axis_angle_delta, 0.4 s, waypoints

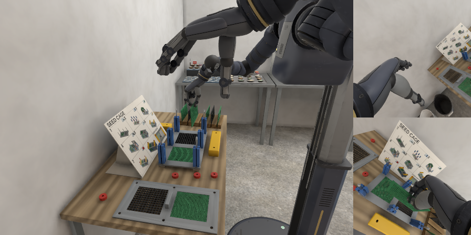R 458 -154 270, -10 3 -99, 99 8 -10, 0, tips 16 41 123, 21 56 124, 3 54 122, -10 40 66, -22 39 60. L 359 469 552, 29 -9 -95, -91 27 -30, 96, tips 15 12 123, 21 -106 124, 4 -106 125, -13 -107 122, -28 -104 102. Base. Camera 304 863 647, 22 -89 -40, -97 -22 -3

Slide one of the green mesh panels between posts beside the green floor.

right position: -3.3 7.0 -3.5; rotation: -0.01 0.01 1.00 1.0; thumb: 0.2 1.6 -0.6; index: 0.0 -0.9 -0.4; middle: 0.1 -0.7 -0.4; ring: 0.0 0.0 0.0; little: 0.0 0.0 0.0
left position: 0.0 0.1 0.0
base: 0.0 0.0 0.0
